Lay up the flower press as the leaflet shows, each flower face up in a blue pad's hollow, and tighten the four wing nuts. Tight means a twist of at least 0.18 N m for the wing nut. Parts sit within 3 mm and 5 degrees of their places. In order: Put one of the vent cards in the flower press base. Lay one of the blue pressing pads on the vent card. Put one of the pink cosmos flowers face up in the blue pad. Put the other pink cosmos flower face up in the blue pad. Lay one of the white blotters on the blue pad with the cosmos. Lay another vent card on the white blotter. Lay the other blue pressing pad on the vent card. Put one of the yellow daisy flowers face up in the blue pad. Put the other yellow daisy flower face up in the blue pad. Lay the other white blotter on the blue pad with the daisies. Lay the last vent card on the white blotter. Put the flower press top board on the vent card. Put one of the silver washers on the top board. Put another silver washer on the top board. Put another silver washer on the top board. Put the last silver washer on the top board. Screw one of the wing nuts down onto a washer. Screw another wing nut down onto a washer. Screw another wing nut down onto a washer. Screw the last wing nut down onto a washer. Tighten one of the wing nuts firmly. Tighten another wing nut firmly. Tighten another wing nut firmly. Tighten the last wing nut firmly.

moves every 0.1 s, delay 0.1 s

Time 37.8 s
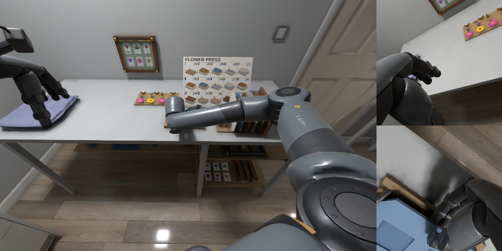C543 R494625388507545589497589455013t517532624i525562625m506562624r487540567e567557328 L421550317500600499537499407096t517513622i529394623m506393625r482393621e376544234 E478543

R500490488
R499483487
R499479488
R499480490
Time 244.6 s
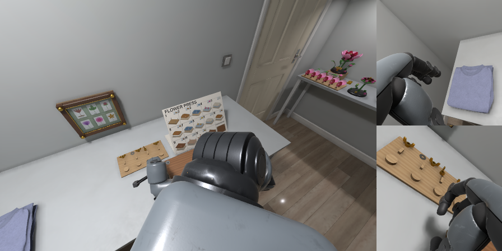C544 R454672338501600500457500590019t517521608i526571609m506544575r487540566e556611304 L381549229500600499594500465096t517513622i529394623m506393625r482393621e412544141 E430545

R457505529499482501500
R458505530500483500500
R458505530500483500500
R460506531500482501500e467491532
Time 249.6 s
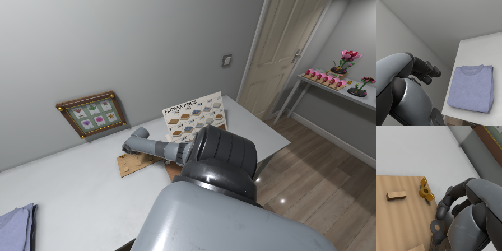C544 R410691381500600500406500535009t517529607i525562609m506545565r487542558e501613324 L381549229500600499594500465096t517513622i529394623m506393625r482393621e412544141 E430545

R501501500e486507482
Re491504489
hold
hold
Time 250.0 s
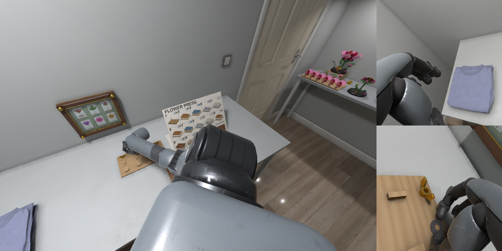C544 R411691381500600500406500535009t517529607i525563609m506545565r487542558e496616317 L381549229500600499594500465096t517513622i529394623m506393625r482393621e412544141 E430545

R500496500
R502491500
R505483499
R511476497
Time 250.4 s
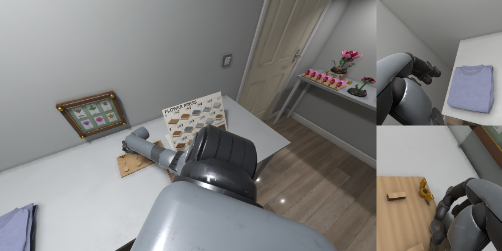C544 R411690380500600500406500535009t517529608i525563609m506545565r487542558e497617316 L381549229500600499594499465096t517513622i529394623m506393625r482393621e412544140 E430545

R518466495500499500500
R525459493
R529456492
R531458491499499500500
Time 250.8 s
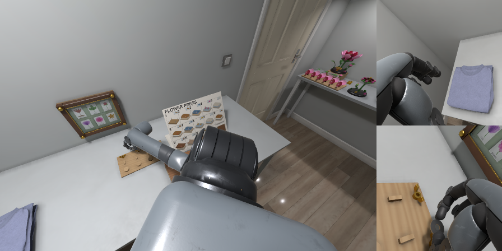C544 R419676378500600501406500534009t517529608i525563609m506545565r487542558e509620314 L381549229500600499594499465096t517513622i529394623m506393625r482393621e412544141 E430545

R535462490
R539467489499498500500
R544475488
R548483486500498499500e538499482
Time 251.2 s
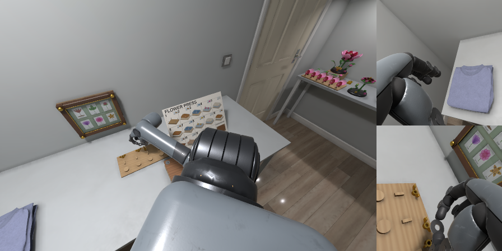C544 R434659374499600501405499533009t517529608i525563609m506545565r487542558e525621310 L381549229500600499594499465096t517513622i529394623m506393625r482393621e412544141 E430545

R550491485
R551497486499499500500
R552500486499498500500
R552500486
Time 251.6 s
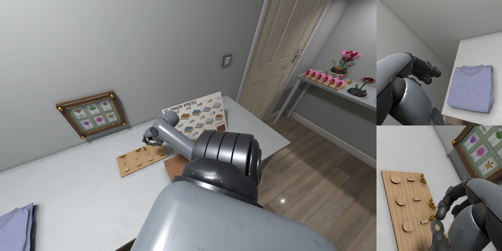C544 R456654368500600501405499531009t517529608i525563609m506545565r487542558e542619301 L381549229500600499594499465096t517513622i529394623m506393625r482393621e412544141 E430545

R551500486499499500500
R551501486499499500500e531485471
R552501486499498499500e528483470
R552501485
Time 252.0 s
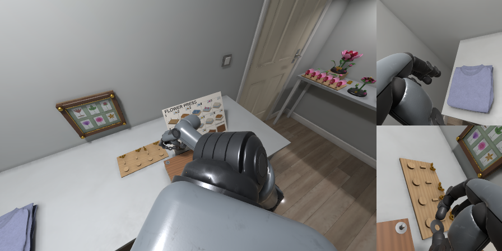C544 R479654362499600501404499529009t517529608i525563609m506545565r487542558e558613288 L381549229500600499594499465096t517513622i529394623m506393625r482393621e412544141 E430545

R551502486499499500500
R551504486499498500500e532469477
R550509486e529468480
R549514487500498500500
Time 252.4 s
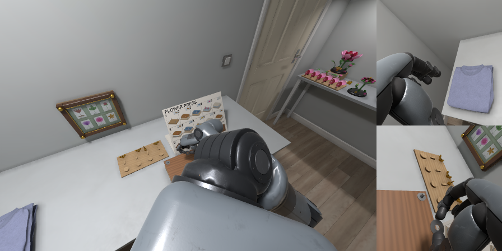C544 R502655356500600500404500527009t517529608i525563609m506545565r487542558e571602276 L381550229500600499594499465096t517513622i529394623m506393625r482393621e412544141 E430545

R548519488
R543522488499499500500
R529524492
R515523496
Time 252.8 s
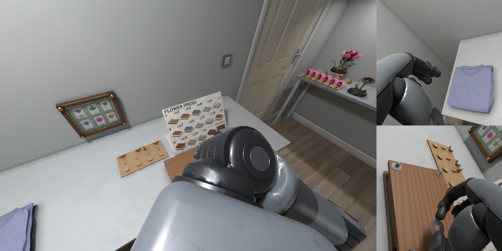C544 R522663350499600500403499525009t517529608i525563609m506545565r487542558e576593267 L381549229500600499594500465096t517513622i529394623m506393625r482393621e412544141 E430545

R505514499
hold
hold
hold
